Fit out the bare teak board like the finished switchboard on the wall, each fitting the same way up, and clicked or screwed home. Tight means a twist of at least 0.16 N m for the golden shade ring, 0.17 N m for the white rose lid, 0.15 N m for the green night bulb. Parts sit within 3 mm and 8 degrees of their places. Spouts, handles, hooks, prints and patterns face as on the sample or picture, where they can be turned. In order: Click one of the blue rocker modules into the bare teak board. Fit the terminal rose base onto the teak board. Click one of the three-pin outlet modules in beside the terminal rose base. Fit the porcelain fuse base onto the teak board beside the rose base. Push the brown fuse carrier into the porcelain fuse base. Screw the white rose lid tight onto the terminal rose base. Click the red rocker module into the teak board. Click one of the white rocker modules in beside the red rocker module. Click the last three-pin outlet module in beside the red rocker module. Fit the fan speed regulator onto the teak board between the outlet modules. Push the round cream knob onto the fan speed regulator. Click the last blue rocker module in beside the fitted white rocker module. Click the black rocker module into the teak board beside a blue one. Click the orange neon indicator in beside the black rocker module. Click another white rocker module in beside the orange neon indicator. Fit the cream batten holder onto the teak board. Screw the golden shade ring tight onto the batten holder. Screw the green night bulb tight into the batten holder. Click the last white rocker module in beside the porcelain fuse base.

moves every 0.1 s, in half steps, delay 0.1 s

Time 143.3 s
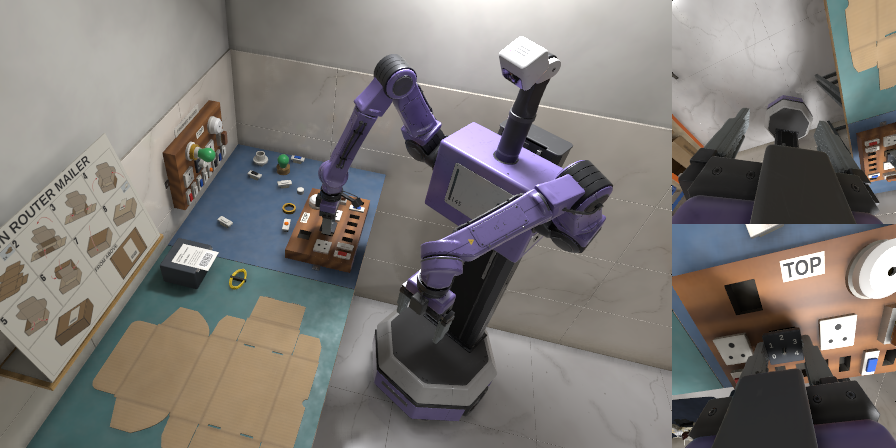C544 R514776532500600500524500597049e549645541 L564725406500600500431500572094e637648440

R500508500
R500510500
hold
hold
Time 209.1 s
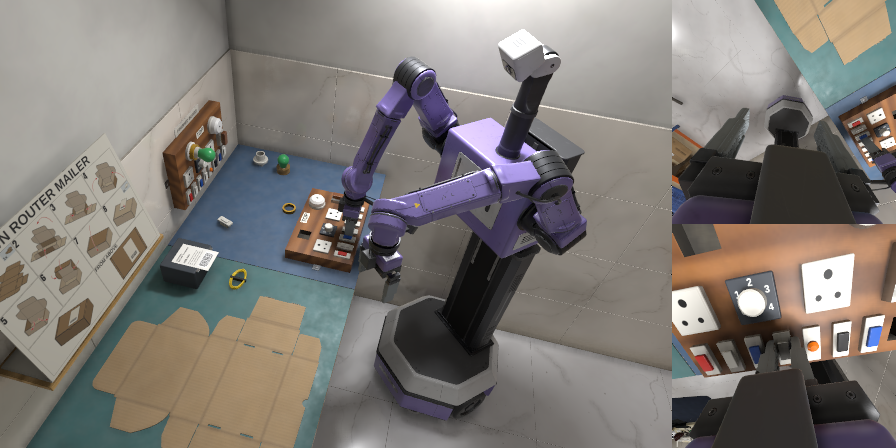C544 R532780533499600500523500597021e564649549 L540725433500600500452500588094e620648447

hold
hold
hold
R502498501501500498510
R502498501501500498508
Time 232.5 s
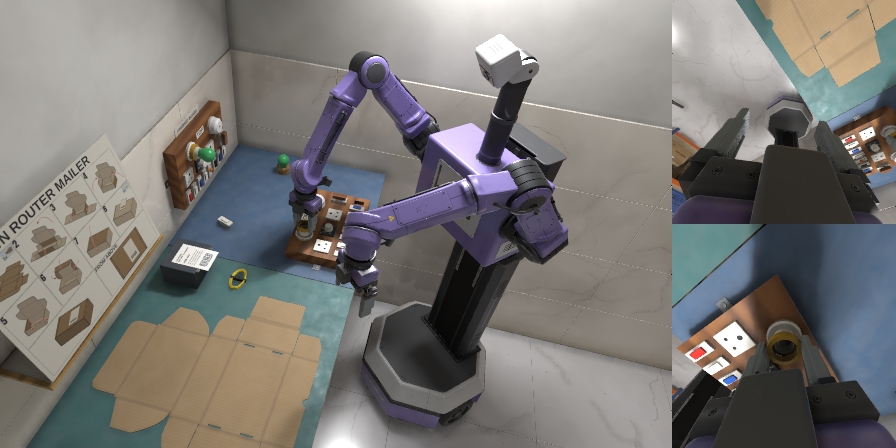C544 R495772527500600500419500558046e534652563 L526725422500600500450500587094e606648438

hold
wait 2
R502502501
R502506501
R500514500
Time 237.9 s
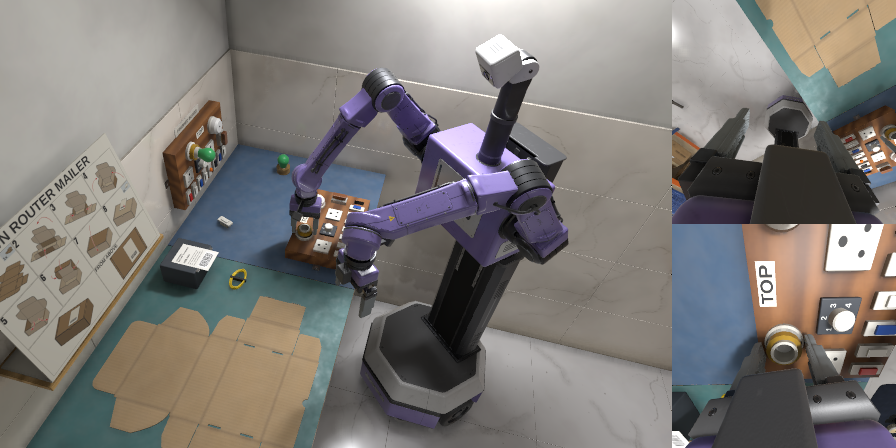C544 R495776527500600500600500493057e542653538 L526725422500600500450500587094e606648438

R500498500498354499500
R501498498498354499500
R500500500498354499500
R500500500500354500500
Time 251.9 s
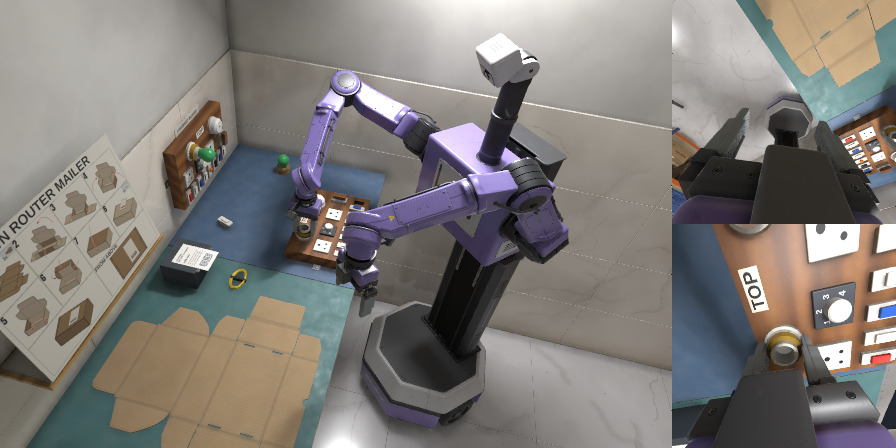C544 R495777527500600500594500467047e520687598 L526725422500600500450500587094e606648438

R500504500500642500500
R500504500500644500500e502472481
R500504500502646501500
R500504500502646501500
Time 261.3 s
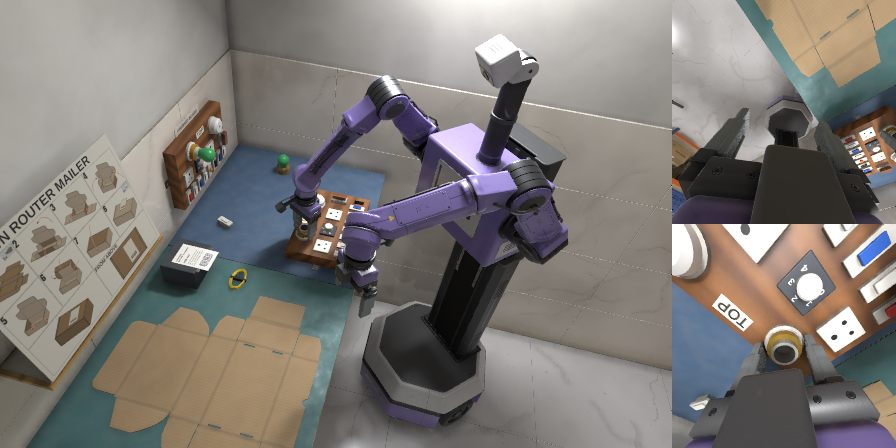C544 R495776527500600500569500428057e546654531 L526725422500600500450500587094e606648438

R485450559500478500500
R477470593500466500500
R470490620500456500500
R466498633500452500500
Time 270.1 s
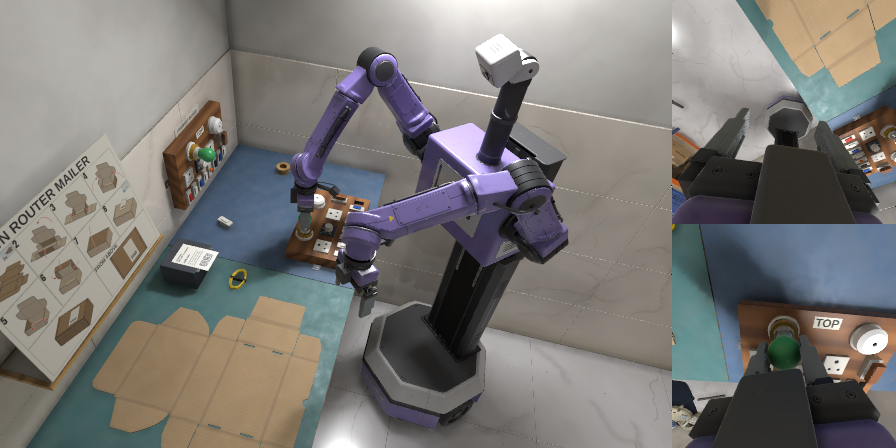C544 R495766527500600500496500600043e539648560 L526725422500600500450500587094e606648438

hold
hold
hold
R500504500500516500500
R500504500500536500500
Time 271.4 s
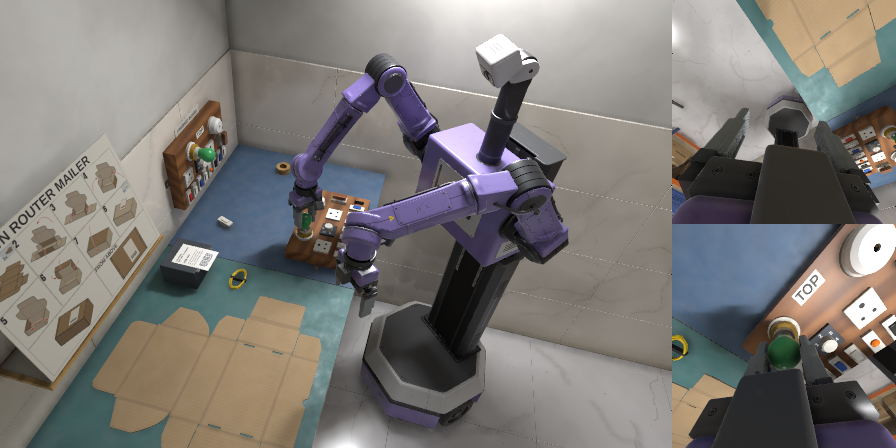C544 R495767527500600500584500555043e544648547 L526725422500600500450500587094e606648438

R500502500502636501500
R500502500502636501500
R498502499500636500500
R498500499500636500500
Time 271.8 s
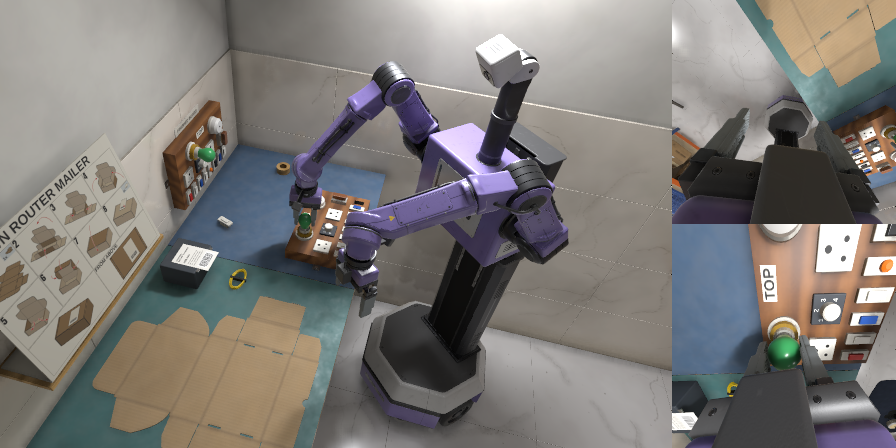C544 R495767527500600500598500483043e549649537 L526725422500600500450500587094e606648438

R498500499502636501500
R498500499502628501500e514512467
R497500501502594501500
hold
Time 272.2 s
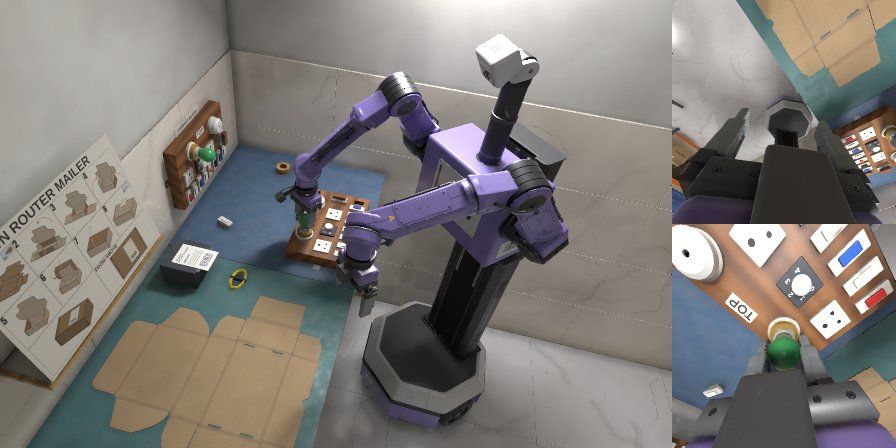C544 R495767527500600500567500426043e553651529 L526725422500600500450500587094e606648438

R497500501
R497500501500506500500
hold
hold
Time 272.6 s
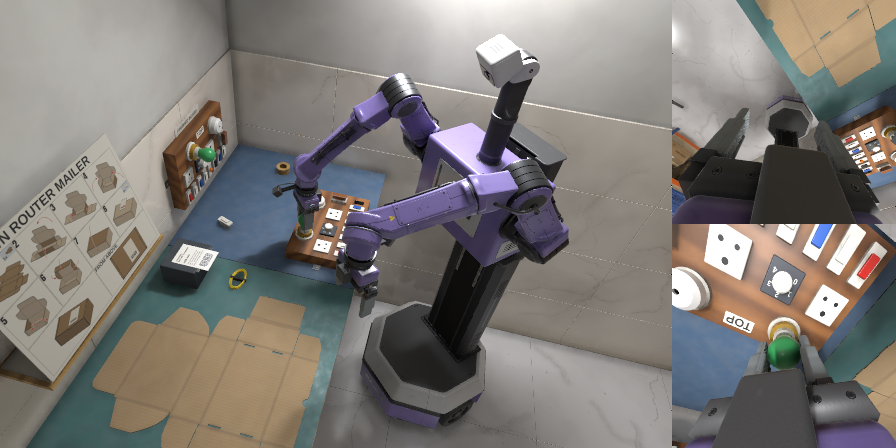C544 R495767527500600500540500409043e553652529 L526725422500600500450500587094e606648438

hold
R497500501500498500510
hold
hold
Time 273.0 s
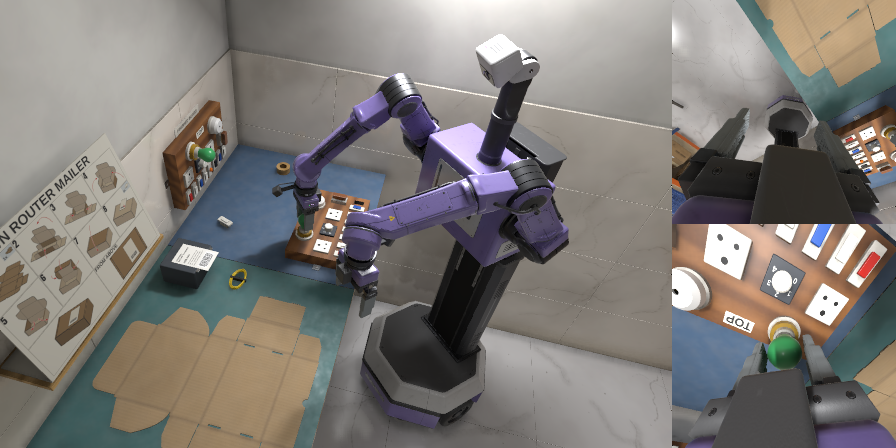C544 R495767527500600500540500408053e552652529 L526725422500600500450500587094e606648438

hold
R503500499500492500500
R503500499500478500500
R502500501500448500500
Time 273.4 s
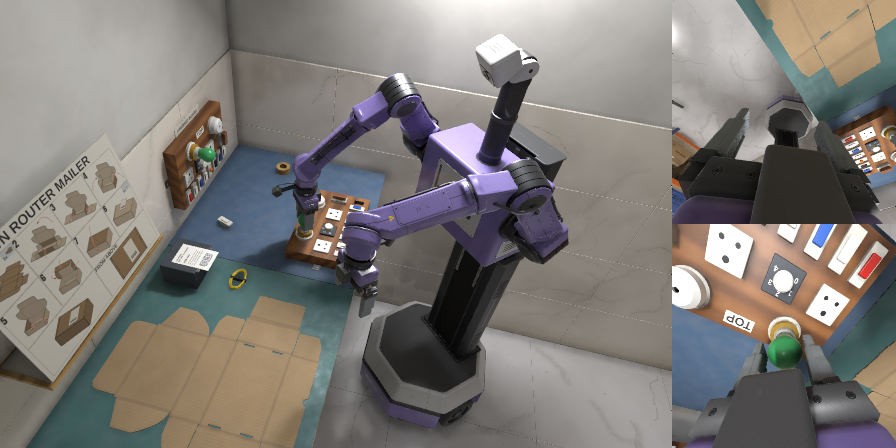C544 R495767527500600500542500409053e552652529 L526725422500600500450500587094e606648438

R500498500500410500500
R500498500500380500500
R500498500500364500500
R500500500500358500500
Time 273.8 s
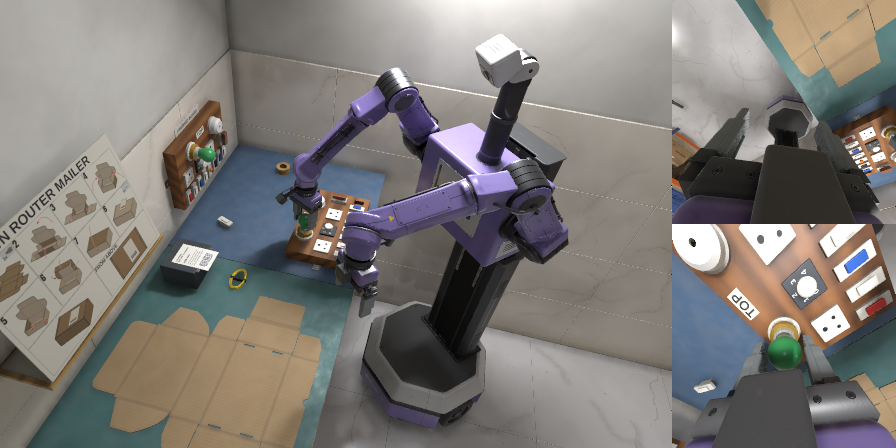C544 R495767527501600500580500440053e551650533 L526725422500600500450500587094e606648438

R500500500500356500500e472488564
R500500500500356500500
R500500500498356499500 L500500500
R500500500498356499500
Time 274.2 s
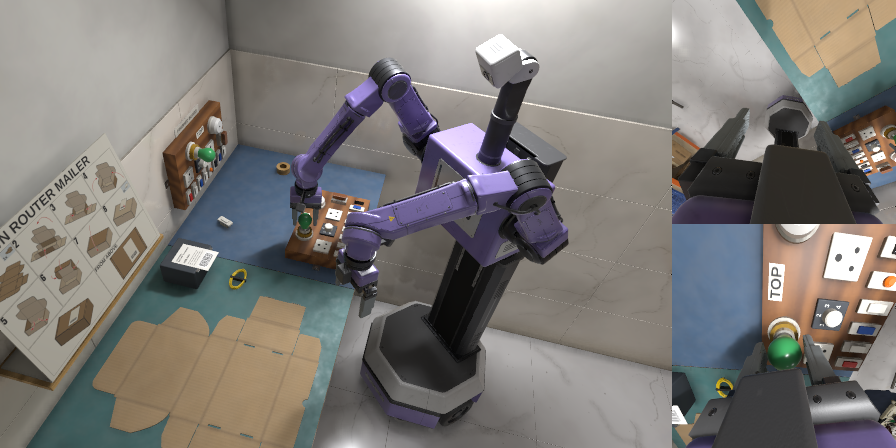C544 R495767527500600501599500515053e546648542 L526725422500600500450500587094e606648438

R500500500498356499500
R500500500500356500500
R501500498500356500500
R500500500500356500500e470510570
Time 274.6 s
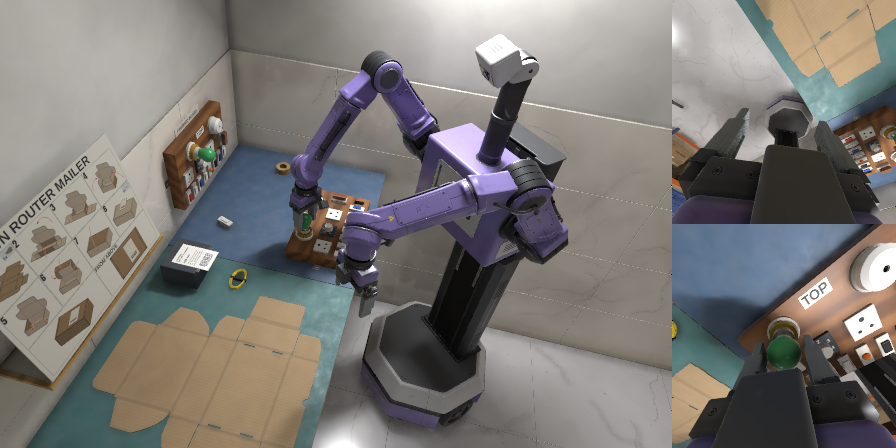C544 R495767527500600500558500582053e542648553 L526725422500600500450500587094e606648438

R500500500500356500500
R500500500498356499500
R500500500498356499500
R500500500500356500500e469530576
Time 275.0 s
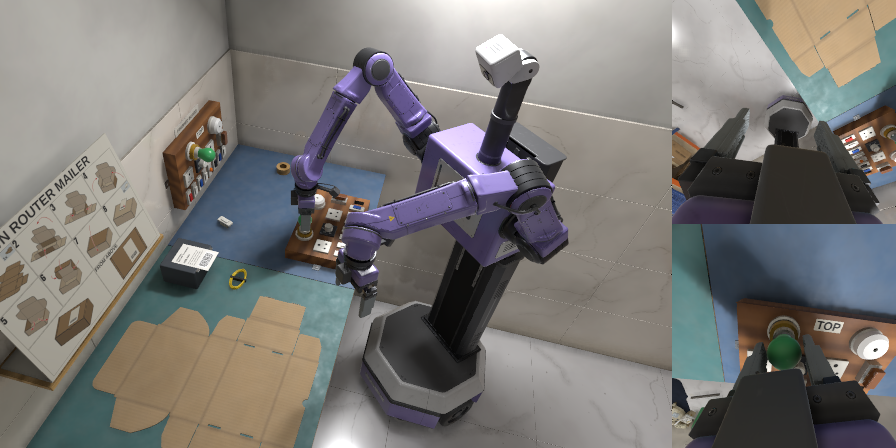C544 R495767527500600500481500598053e537650564 L526725422500600500450500587094e606648438

R500500500499356502500
R500500500499356502500
R500500500500356500500
R500498500500356500500e473548567
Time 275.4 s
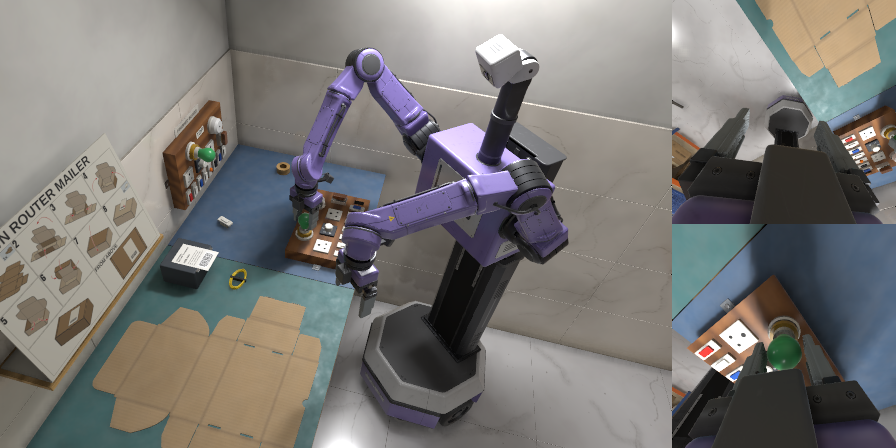C544 R495767527500600500422500563053e532655576 L526725422500600500450500587094e606648438

R500498500500356500500
R500500500500356500500
R500500500500356500500e480554555
R500500500500356500500
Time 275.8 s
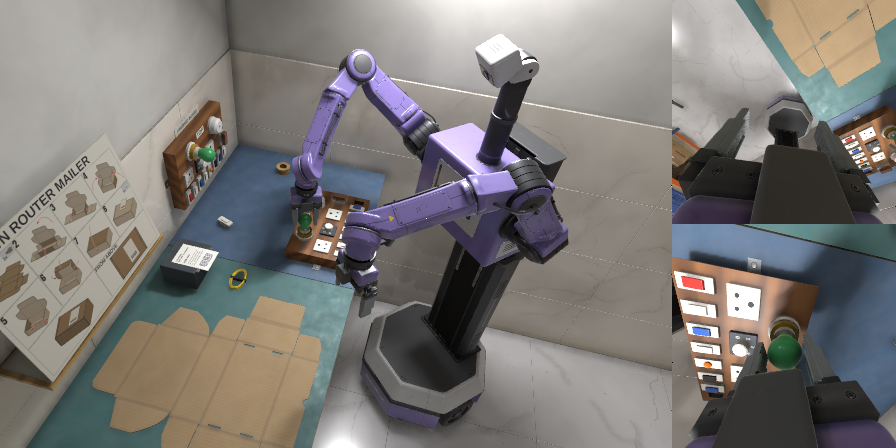C544 R495767527500600500403500478053e528662586 L526725422500600500450500587094e606648438

R500500500500356500500
R500500500500356500500
R500500500498356499500e488550538
R500500500498356499500
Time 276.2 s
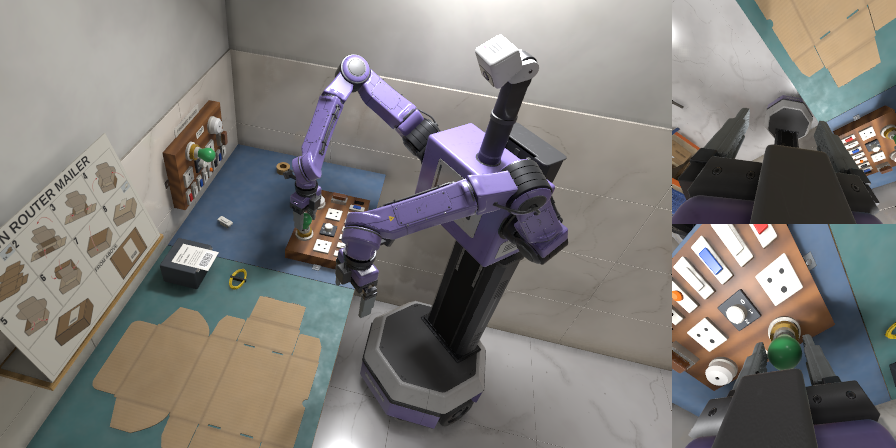C544 R495767527500600500448501414053e525670593 L526725422500600500450500587094e606649438

R500500500498356499500
R500500500499356502500
R500500500500356500500e492542523
R500500500500356500500
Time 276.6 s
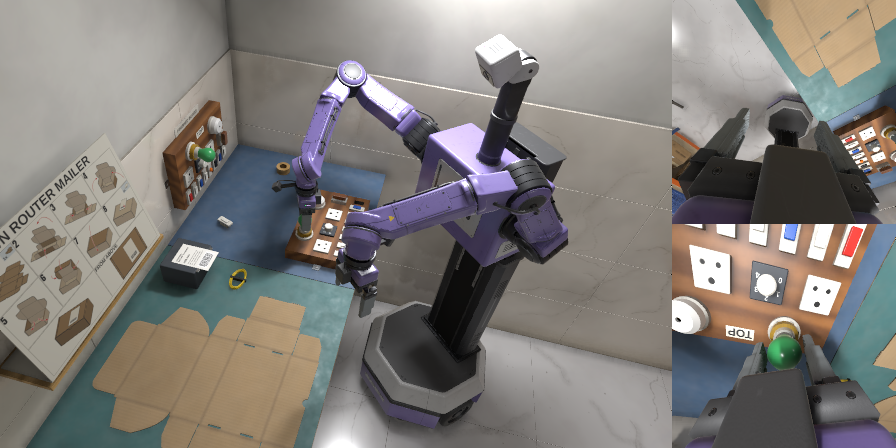C544 R495767527500600500526500403053e524678598 L526725422500600500450500587094e606648438

R500500500500356500500
R500500500498356499500
R500500500498354499500
R500500500498378499500
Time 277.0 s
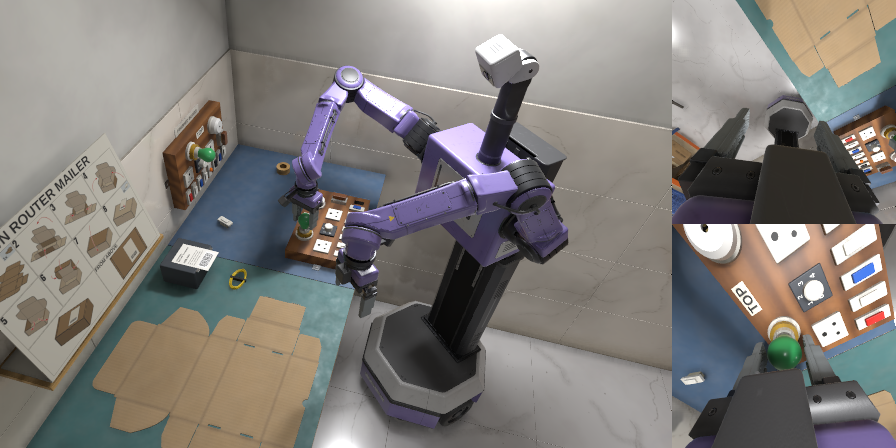C544 R495767527500600500587500451053e523683601 L526725422500600500450500587094e606648438

R500500500500422500500
hold
R500500500500488500500
hold
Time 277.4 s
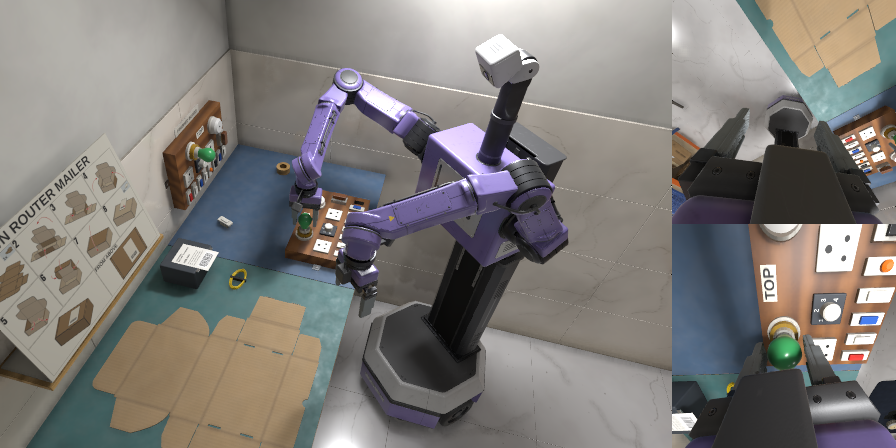C544 R495767527500600500600500493053e522686602 L526725422500600500450500587094e606648438

hold
hold
R500498500500500500486
hold
hold
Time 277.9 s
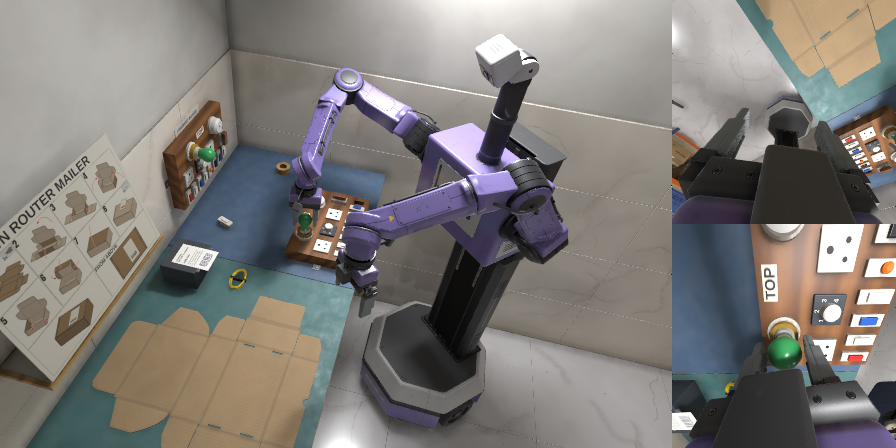C544 R495767527500600500600500494044e522686602 L526725422500600500450500587094e606648438

hold
R500500500500502500500
R500504500500516500495
R500508500500536500500e498502499
R500508500500572500500e500494496
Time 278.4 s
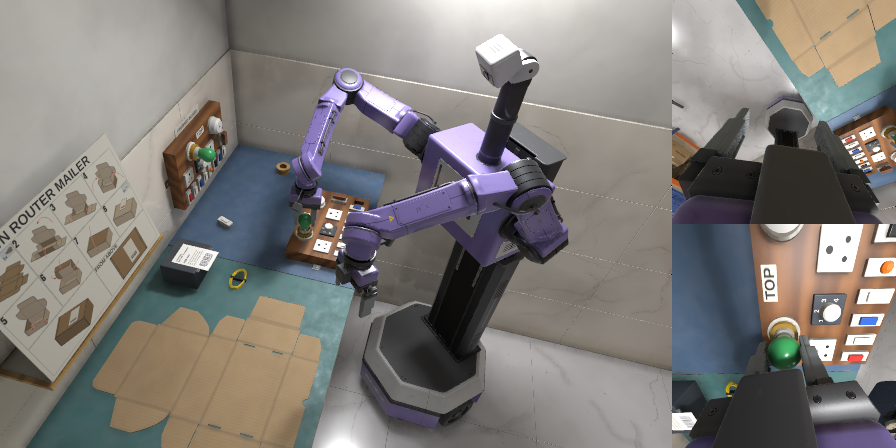C544 R495767527500600500600500492043e523686602 L526725422500600500450500587094e606648438

R500508500500606500500e501488494
R500508500500630500500e501480487
R500508500500642500500e502474486
R500508500502644501500e503468484
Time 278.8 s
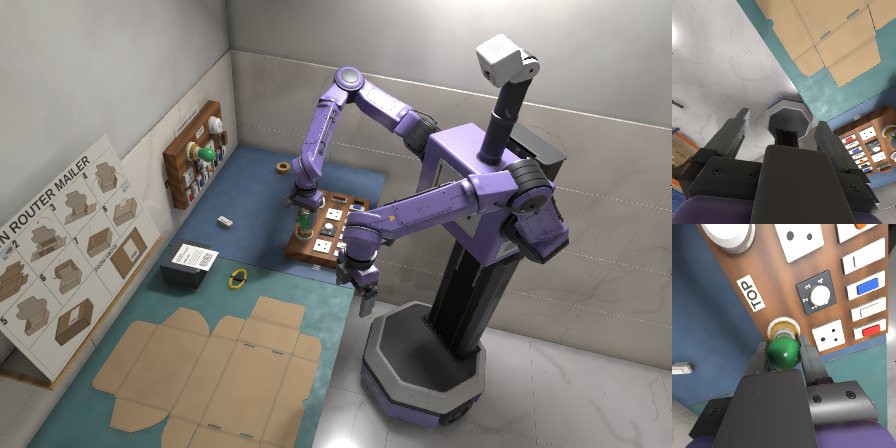C544 R495767527500600500585500447043e523684601 L526725422500600500450500587094e606648438

R500508500502646501500e504466482
R500508500501646498500
R500508500501646498500
R500506500501646498500
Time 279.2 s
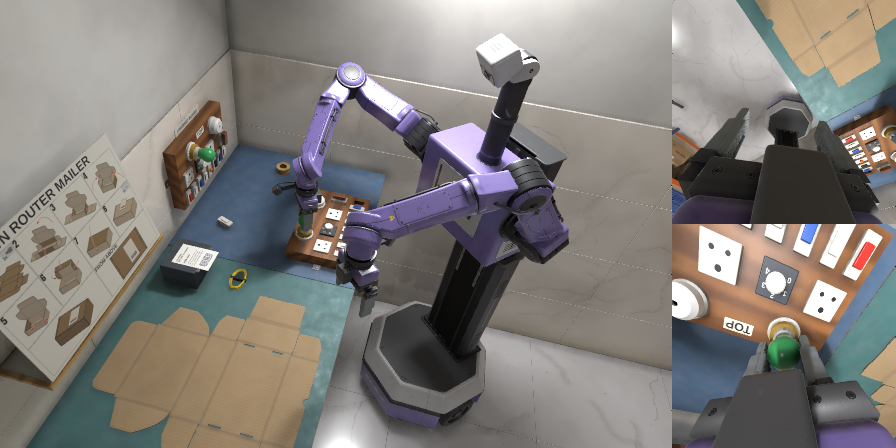C544 R495768527500600500521500402043e523679599 L526725422500600500450500587094e606648438

R500506500503646499500e507456468
R500506500503646499500
R502506501501648498500
R502506501501648498500
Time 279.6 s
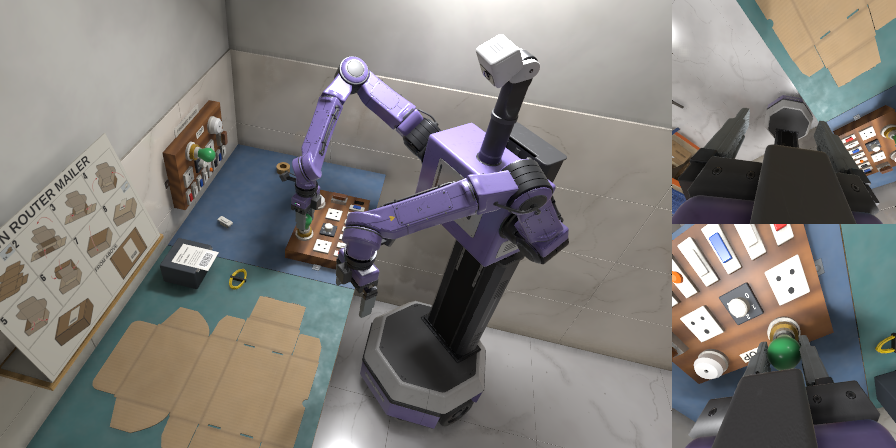C544 R495768527500600500445500417043e525672594 L526725422500600500450500587094e606648438

R502506501501648498500e514450452
R502506501503646499500
R502506501503646499500
R502506501501646498500e521454437
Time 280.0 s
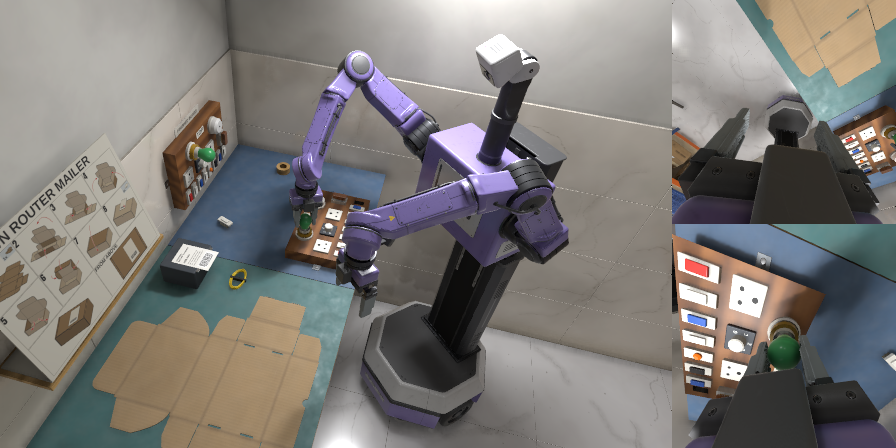C544 R495768527500600499404500472043e527664587 L526725422500600500450500587094e606648438

R502504501501646498500
R502504501501646498500
R502504501501646498500e524462430
R502504501501646498500
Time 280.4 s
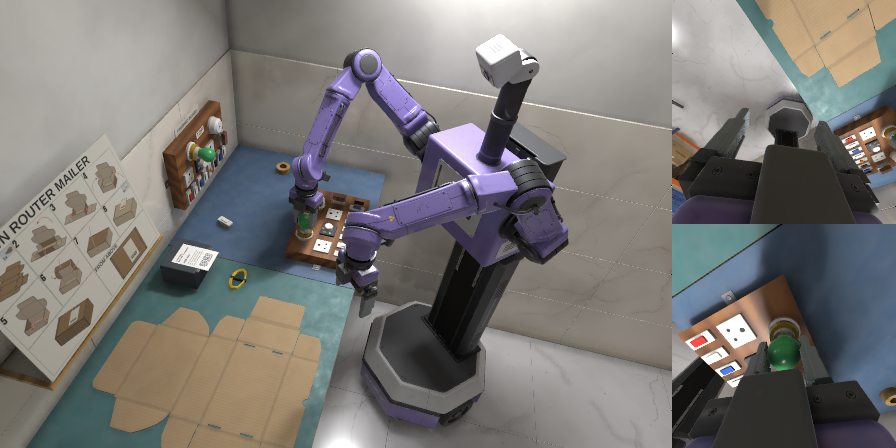C544 R495768527500600500418500558043e531656577 L526725422500600500450500587094e606648438

R502504501501648498500
R502504501501648498500
R502504501500648500500e529480430
R502504501500646500500
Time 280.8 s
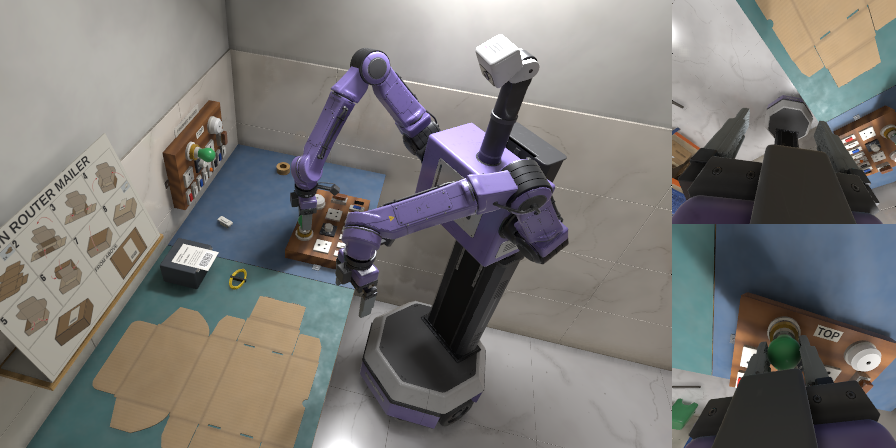C544 R495768527500600500485500599043e536651565 L526725422500600500450500587094e606648438

R502502501500646500500
R500502500500646500500
R500502500502646501500
R500502500502646501500
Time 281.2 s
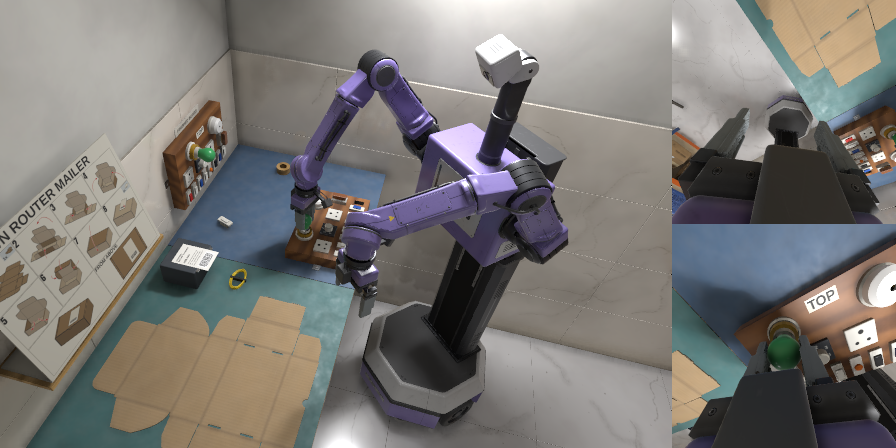C544 R495768527500600500553500585043e540648555 L526725422500600500450500587094e606648438

R500502500502644501500e529502434
R500502500502644501500
R500502500502644501500
R500500500502644501500
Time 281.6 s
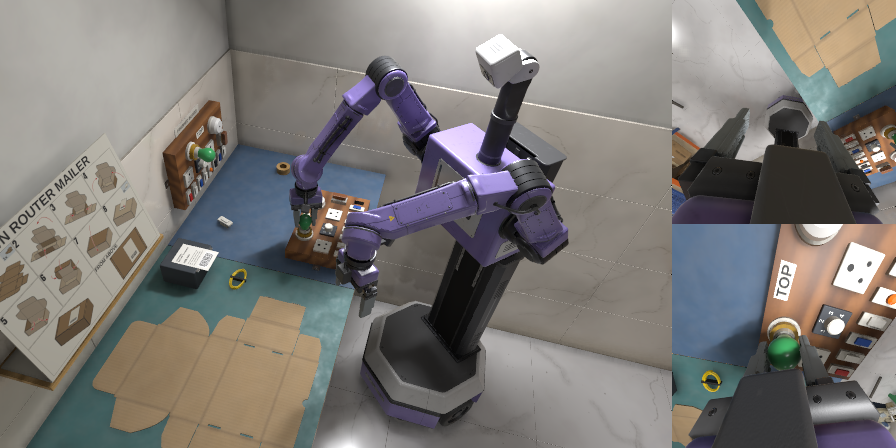C544 R495768527500600500599500511043e545648544 L526725422500600500450500587094e606648438

R500500500502644501500
R500500500500644500500
R500500500500636500500
R500500500500600500500
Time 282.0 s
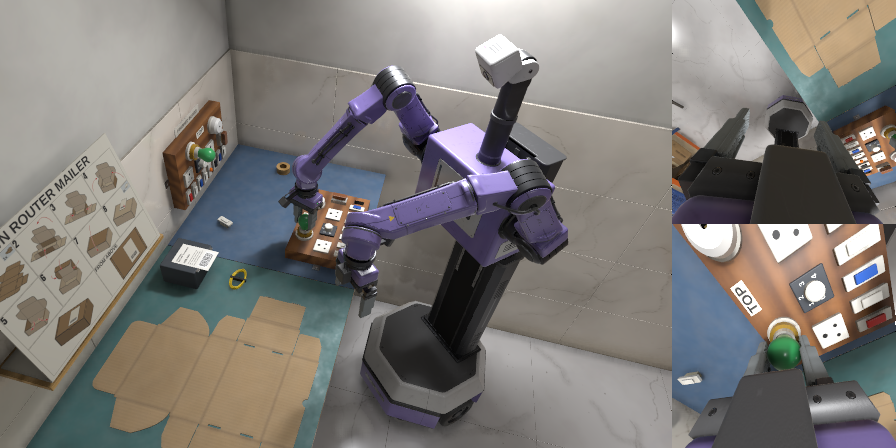C544 R495768527500600500577500436043e550650534 L526725422500600500450500587094e606648438

hold
hold
hold
hold
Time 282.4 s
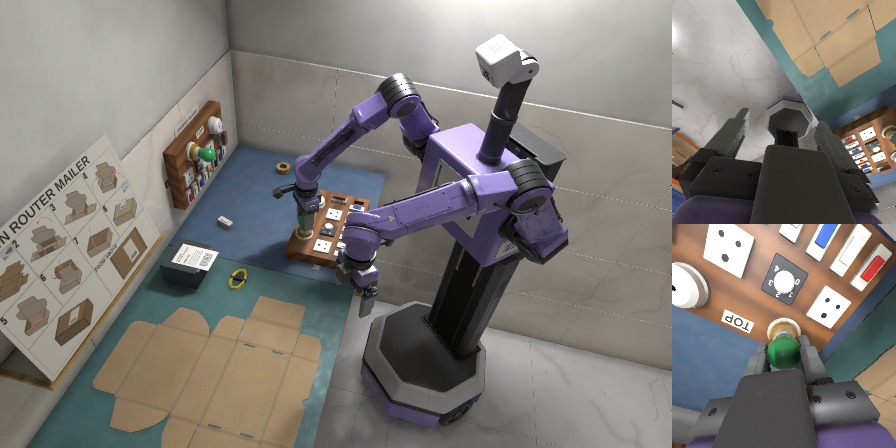C544 R495769527500600500543500410043e552652529 L526725422500600500450500587094e606648438

hold
R499500502500500500510
hold
hold
hold
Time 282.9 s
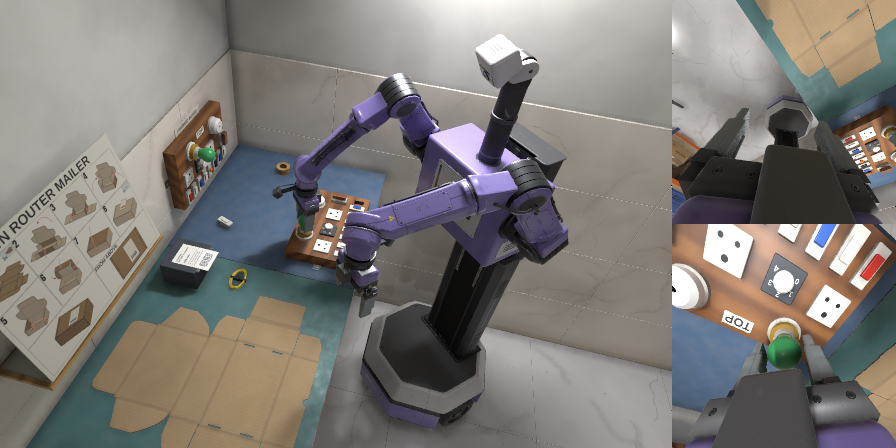C544 R495769527500600500542500409053e552652529 L526725422500600500450500587094e606648438

R500500500500492500500
R503500499500478500500
R503500499500448500500
R503500499500412500500e482486536
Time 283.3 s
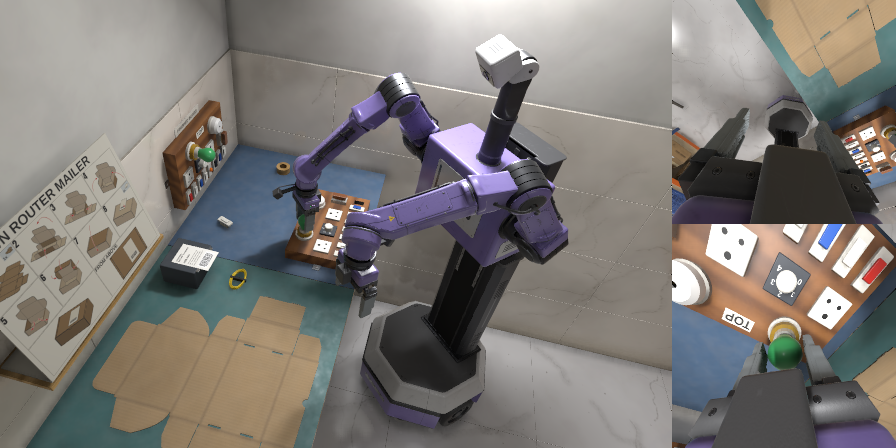C544 R495769527500600500548500412053e552652530 L526725422500600500450500587094e606648438

R500500500500384500500
R500498500500368500500
R498498499500362500500
R500498500500360500500
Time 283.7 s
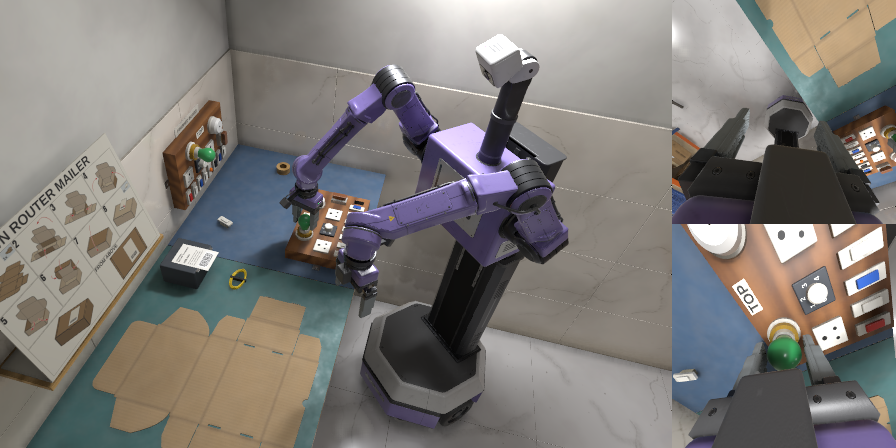C544 R495769527500600500590500456053e549650536 L526725422500600500450500587094e606648438

R500500500500360500500
R500500500500360500500e471496566
R500500500500360500500
R500500500498360499500
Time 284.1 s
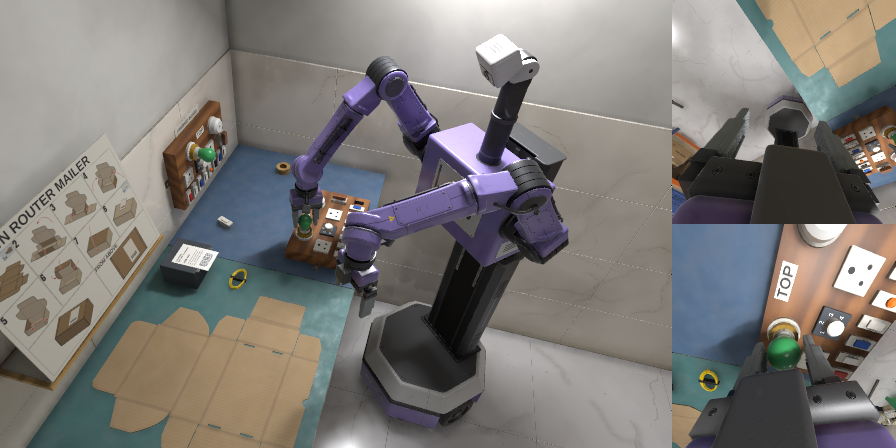C544 R495769527500600500595500532053e545648545 L526725422500600500450500587094e606648438

R500500500500360500500
R500500500500360500500
R500500500500360500500
R500500500500360500500
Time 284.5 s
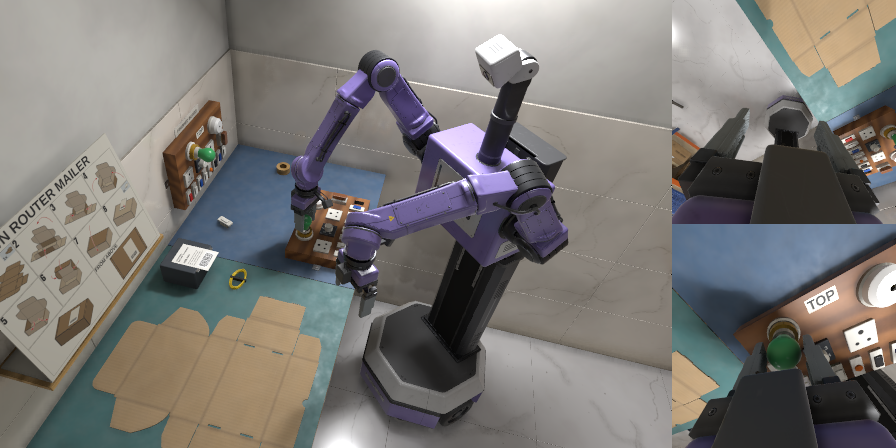C544 R495769527500600500544500590053e540648555 L526725422500600500450500587094e606648438

R500500500500360500500e468520573
R500500500500360500500
R500500500500384500500
R500500500500426500500
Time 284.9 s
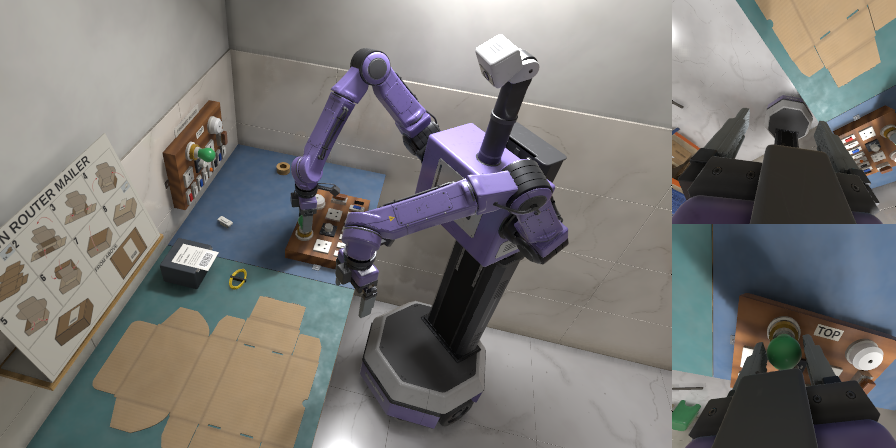C544 R495769527500600500477500597053e535651566 L526725422500600500450500587094e606648438

R500500500500464500500
hold
hold
hold
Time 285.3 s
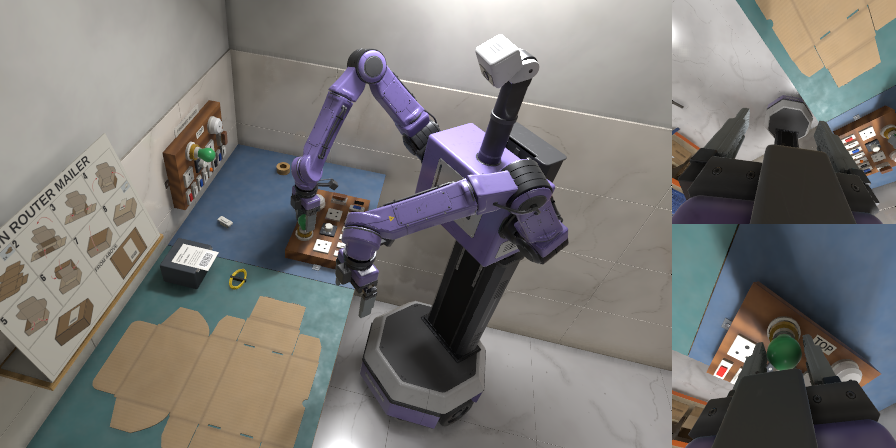C544 R495769527500600500447500585053e533653571 L526725422500600500450500587094e606648438

R500498500500502500486
hold
hold
hold
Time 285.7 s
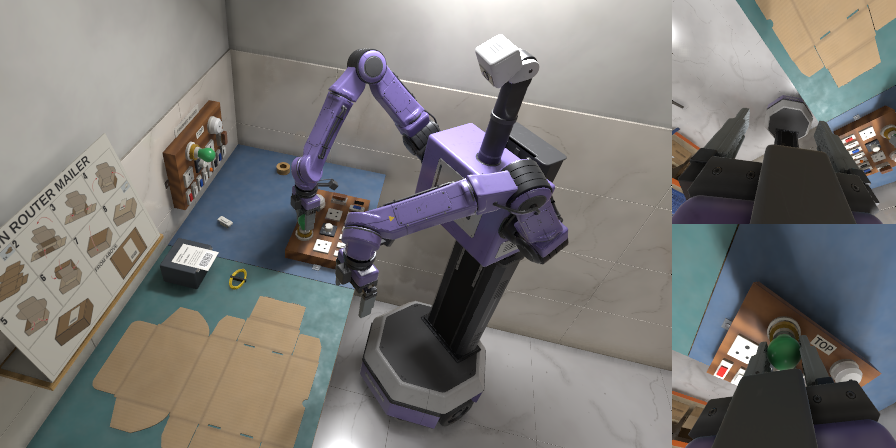C544 R495769527500600500447500585043e533653571 L526725422500600500450500587094e606648438

R500498500500500500495
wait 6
R500498500500516500500
R500500500500536500500
R500500500500572500500
R500500500500602500500
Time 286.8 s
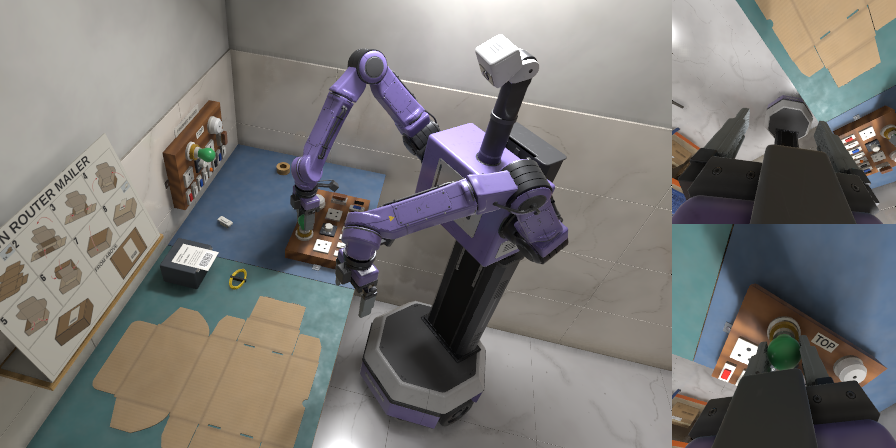C544 R495769527500600500453500588043e534653570 L526725422500600500450500587094e606648438

R500500500500624500500e524482441
R500500500500634500500
R500500500500638500500
R499500502500640500500
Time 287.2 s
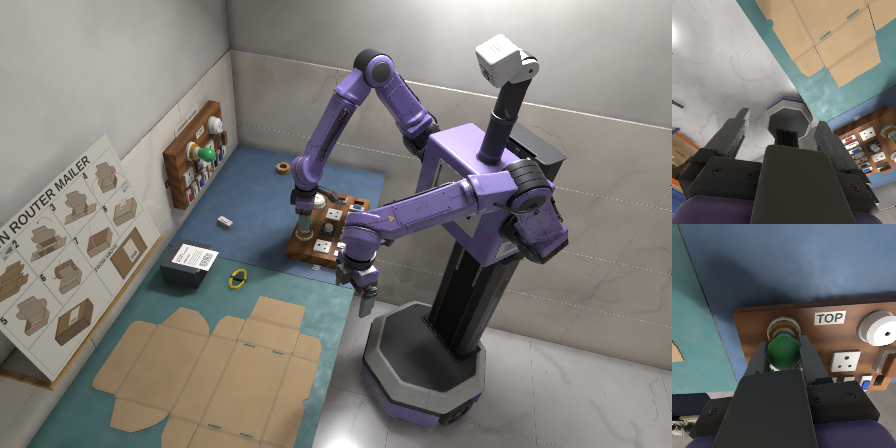C544 R495769527500600500522500598043e537650561 L526725422500600500450500587094e606648438

R499500502502640501500
R499500502502640501500e527496438
R499500502502638501500
R499500502502638501500
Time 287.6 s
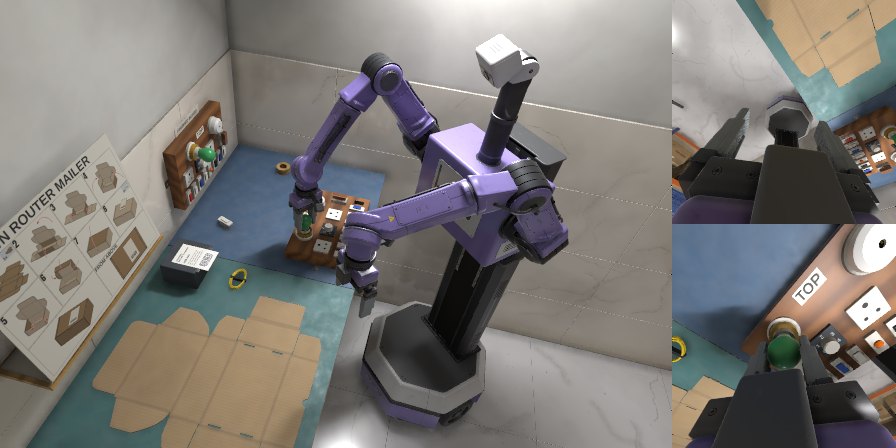C544 R495769527500600499584500554043e542648551 L526725422500600500450500587094e606648438

R499498502502638501500
R499498502502638501500
R499498502502640501500
R501498503502632501500
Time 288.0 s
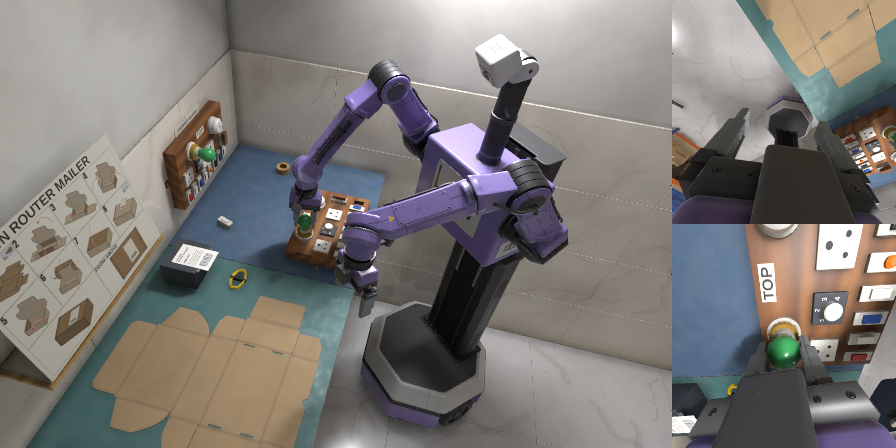C544 R495769527500600500598500481043e546649541 L526725422500600500450500587094e606648438

R501498503502598501500
R501498503500558500500
R500498500500526500500
hold
